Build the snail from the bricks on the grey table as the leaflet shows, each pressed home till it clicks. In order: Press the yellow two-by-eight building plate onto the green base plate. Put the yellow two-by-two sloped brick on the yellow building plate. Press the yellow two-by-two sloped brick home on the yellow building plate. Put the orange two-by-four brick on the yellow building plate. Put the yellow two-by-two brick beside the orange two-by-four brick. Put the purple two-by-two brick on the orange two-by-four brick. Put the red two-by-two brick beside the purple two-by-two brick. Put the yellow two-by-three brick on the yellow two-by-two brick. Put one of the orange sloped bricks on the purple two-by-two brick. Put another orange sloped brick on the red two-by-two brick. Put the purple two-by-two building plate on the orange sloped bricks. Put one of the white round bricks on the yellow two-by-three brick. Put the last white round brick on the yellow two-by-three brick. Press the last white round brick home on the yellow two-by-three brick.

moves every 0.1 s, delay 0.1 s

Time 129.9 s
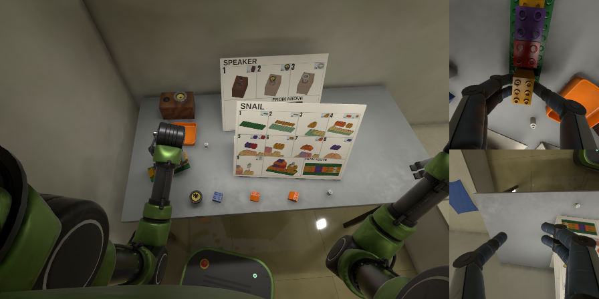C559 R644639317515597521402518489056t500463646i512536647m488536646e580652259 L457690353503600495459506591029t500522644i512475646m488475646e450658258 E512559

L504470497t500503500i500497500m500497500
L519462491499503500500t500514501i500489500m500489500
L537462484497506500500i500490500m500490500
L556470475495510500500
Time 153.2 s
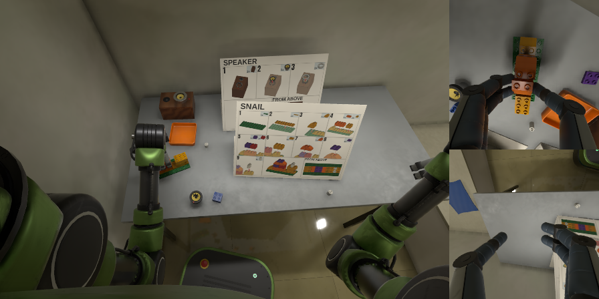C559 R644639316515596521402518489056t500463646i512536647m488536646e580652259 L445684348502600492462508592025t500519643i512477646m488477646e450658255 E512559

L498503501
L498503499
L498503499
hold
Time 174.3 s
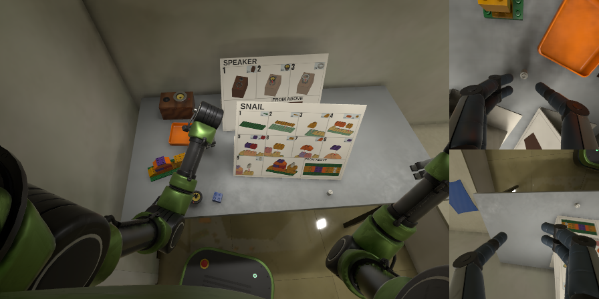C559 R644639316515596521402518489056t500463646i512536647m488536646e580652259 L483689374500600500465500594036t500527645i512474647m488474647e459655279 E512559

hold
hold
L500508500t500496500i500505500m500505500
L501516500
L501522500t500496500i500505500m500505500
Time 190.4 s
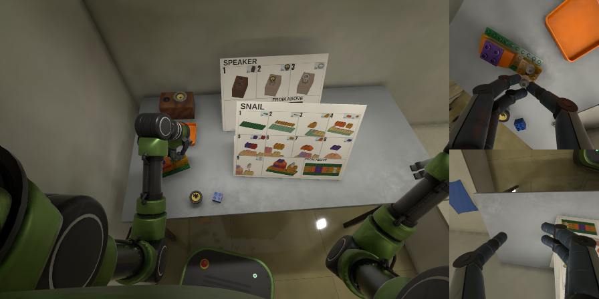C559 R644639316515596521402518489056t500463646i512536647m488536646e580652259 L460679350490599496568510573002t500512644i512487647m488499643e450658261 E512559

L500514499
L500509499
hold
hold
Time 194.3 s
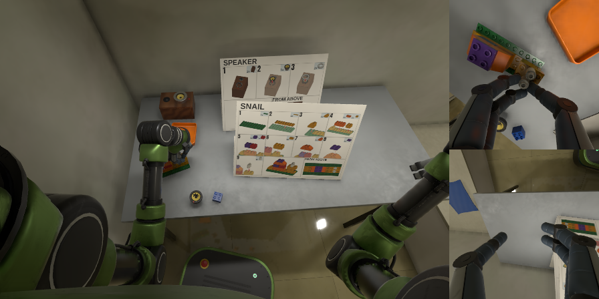C559 R644639317515596521402518489056t500463646i512536647m488536646e580652259 L460685350493600499568506573001t500511644i512487646m488499643e450658258 E512559

hold
L499506499500500498500
hold
hold
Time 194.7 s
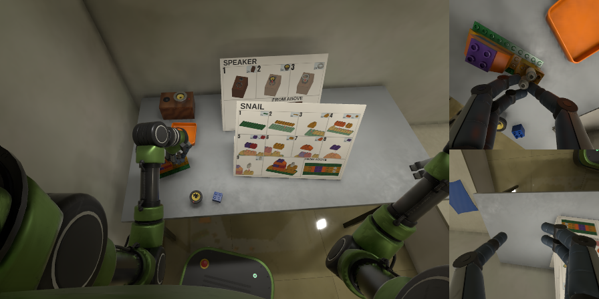C559 R644639317515596521402518489056t500463646i512536647m488536646e580652260 L459685350496600500568503573001t500511644i512487646m488499643e450658257 E512559

hold
L500503499498500503500
L501500500497500506500
L502498500498500506500
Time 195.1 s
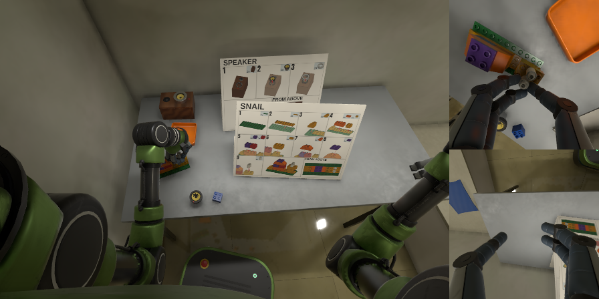C559 R644639317515596521402518489056t500463646i512536647m488536646e580652259 L460685350494600499568505573001t500511644i512487646m488499643e450658258 E512559

L503498500
L502498500
hold
hold
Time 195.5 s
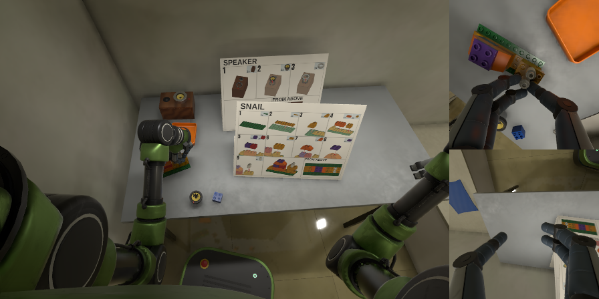C559 R644639316515596521402518489056t500463646i512536647m488536646e580652259 L460684350490599498568508573002t500512645i512488646m488499643e450658258 E512559

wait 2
L500501499
L500502499
L500502499499500500500
hold
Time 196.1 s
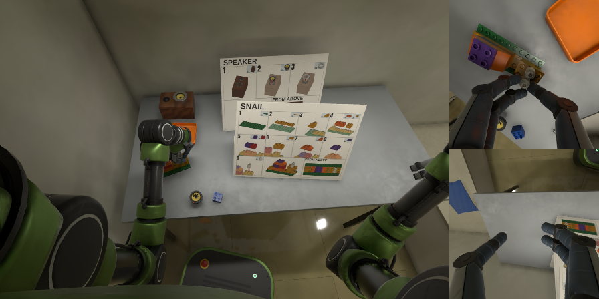C559 R644639316515596521402518489056t500463646i512536647m488536646e580652259 L460684350490599498568508573002t500512645i512488646m488499643e450658258 E512559

hold
hold
L499501499t500495498i500511496
L499500499t500498500i500504499
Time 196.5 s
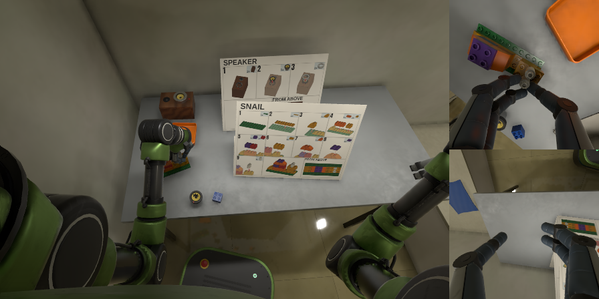C559 R644639316515596521402518489056t500463646i512536647m488536646e580652259 L460684350490599497568509573002t500512645i512488646m488499643e450658259 E512559

Lt500501500i500499500m500499500
L500499499t500502500i500498500m500498500
Lt500504500i500497499m500496500
L500499499t500505500i500497499m500495500
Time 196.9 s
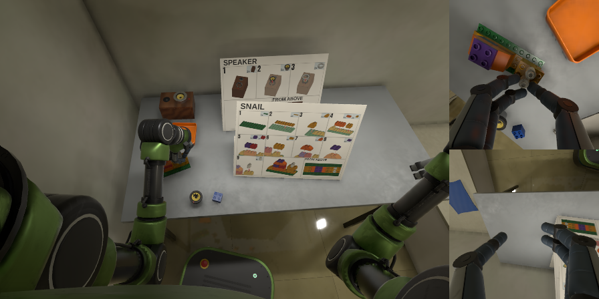C559 R644639316515596521402518489056t500463646i512536647m488536646e580652259 L461684350490599497568509573006t500514645i512485647m488497643e450658259 E512559

L499495499t500510500i500493499m500485502
L499491499t500510501i500495501m500485503
L499488499t500505501i500497501m500487503
L500486499t500500501
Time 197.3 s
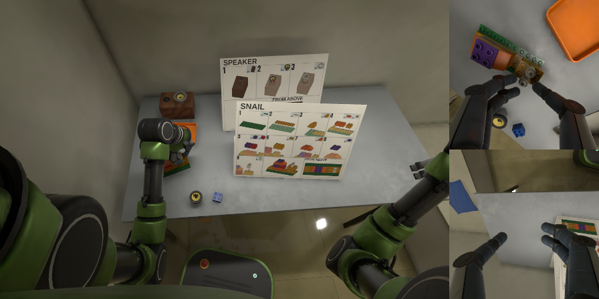C559 R644639316515596521402518489056t500463646i512536647m488536646e580652259 L460682350490599497568509573026t500524645i512479647m488483646e450658259 E512559

L500485499t500498500m500496501
L499486499
L495489498497500502500
L490493496494500503500
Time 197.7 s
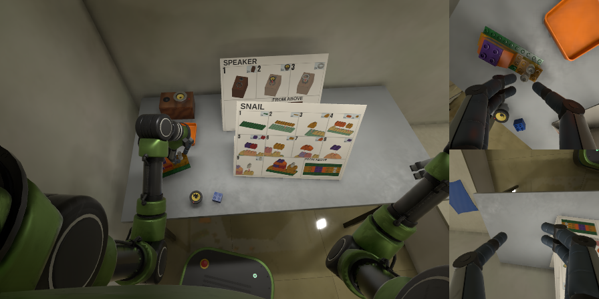C559 R644639316515596521402518489056t500463646i512536647m488536646e580652259 L460677350489599495568511573026t500522646i512479647m488480647e450658261 E512559

L487496495491499504500
L486498494490499503500
L489500495492499502500
L493502497
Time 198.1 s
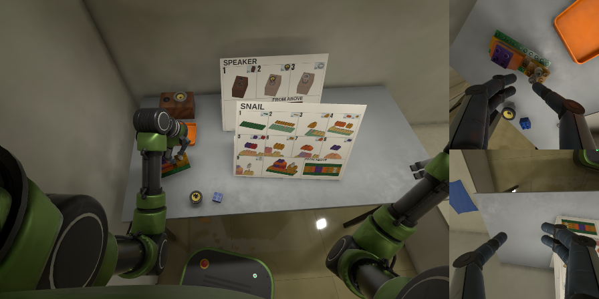C559 R644639316515596521402518489056t500463646i512536647m488536646e580652259 L456677348487598487567519572026t500522646i512479647m488479647e450658266 E512559

L497504498498500501500
L499504499
L500505499
L500505499
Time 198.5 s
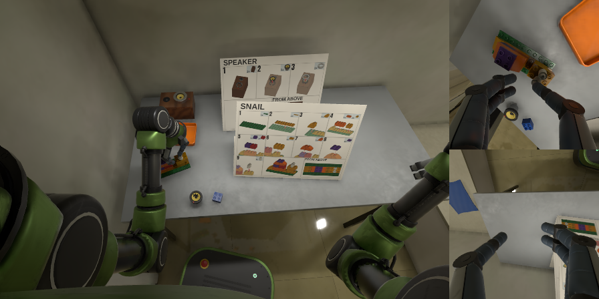C559 R644639316515596521402518489056t500463646i512536647m488536646e580652259 L456678348486598485567521572026t500522646i512479647m488479647e450658266 E512559

L499505499
L499505499
hold
Lt500502501
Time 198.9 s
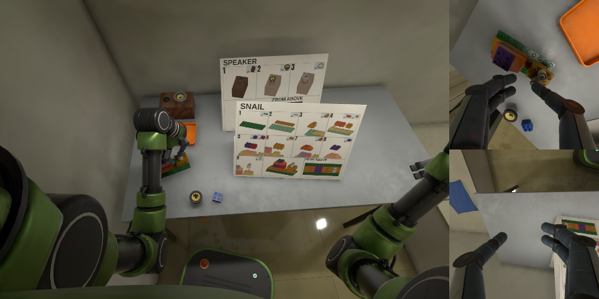C559 R644639317515596521402518489056t500463646i512536647m488536646e580652259 L456679348486598486567520572024t500520645i512479647m488479647e450658266 E512559

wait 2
L499505498t500504502
L499507498
hold
Lt500506502
hold
Lt500507503
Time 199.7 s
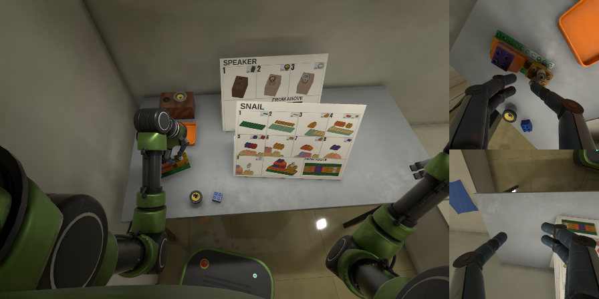C559 R644639317515596521402518489056t500463646i512536647m488536646e580652259 L456679349486598486567519572023t500519645i512479647m488479647e450658266 E512559

Lt500508503
Lt500509503
hold
Lt500510503
L498507498
L498509498t500511503
hold
Lt500512504
hold
Lt500513504
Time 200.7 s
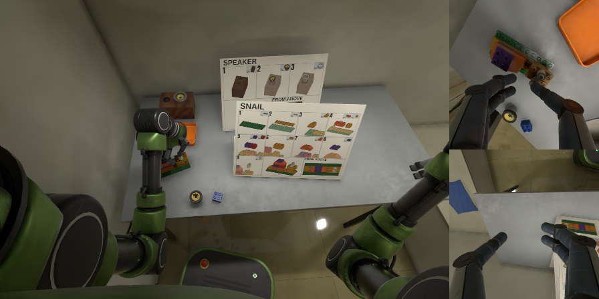C559 R644639317515596521402518489056t500463646i512536647m488536646e580652260 L456679349486598487567519572023t500519645i512479647m488479647e450658266 E512559

Lt500514504
Lt500515504
hold
Lt500516504
L498510498
L498511498t500517504
L499512498
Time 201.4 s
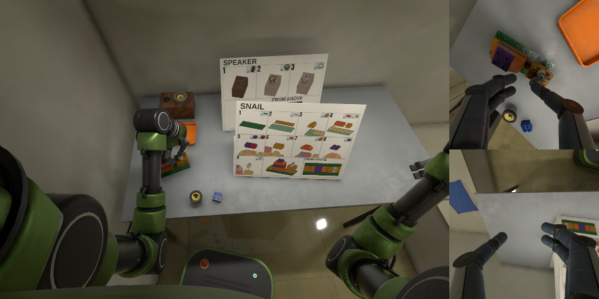C559 R644639317515596521402518489056t500463646i512536647m488536646e580652260 L456679349486598487567519572023t500519645i512479647m488479647e450658266 E512559

Lt500518504
hold
Lt500519504
Lt500520504
hold
Lt500521504
hold
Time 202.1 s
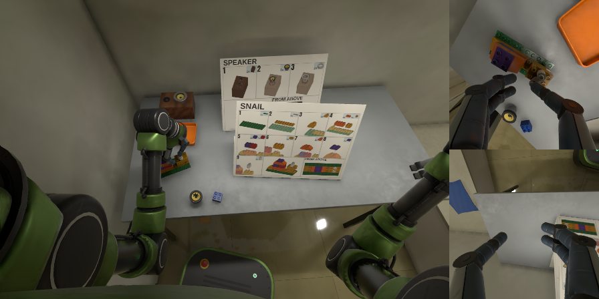C559 R644639317515596521402518489056t500463646i512536647m488536646e580652260 L456679349486598487567519572023t500519645i512479647m488479647e450658266 E512559

Lt500522504
hold
Lt500522504
L499511498t500522504
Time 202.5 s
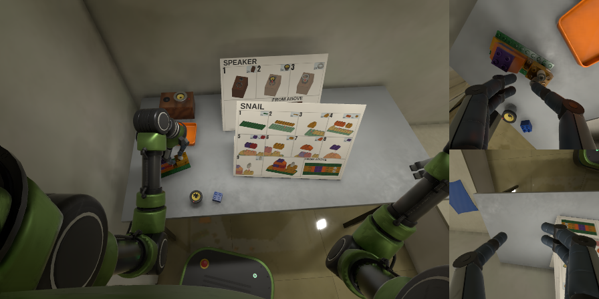C559 R644639317515596521402518489056t500463646i512536647m488536646e580652260 L456679349486598487567519572024t500520645i512479647m488479647e450658266 E512559

L499509498t500523504
L499506499
L499501499t500510501
L500493500t500488498
